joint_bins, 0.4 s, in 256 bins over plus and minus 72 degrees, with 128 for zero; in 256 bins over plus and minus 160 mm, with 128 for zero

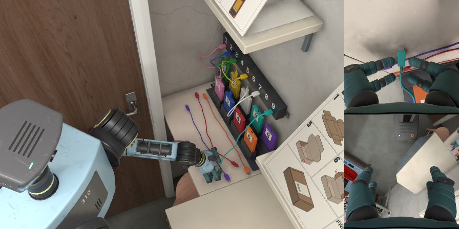R joints 150 29 -103 96 144 -103 -23, 331 -82 565, 0 0 -100, 0 100 0, 112, tips 19 -66 131, 19 66 131, -19 66 131, -19 -66 131. L joints -39 5 29 119 6 -53 -78, 280 487 17, 40 40 -82, -52 84 16, 22, tips 19 19 108, 19 -19 108, -19 -19 108, -19 19 108. Torso joints 851. Base. Camera 502 -124 1240, -34 50 -80, 87 49 -6

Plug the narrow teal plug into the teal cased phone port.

128 128 128 128 128 128 128 255 128 128 128 128 128 128 128 128 128 128 128 128 128 128 128 128 128 128 128 26 128 125 130 128 131 130 128 131 129 128 126 130 128 128 128 128
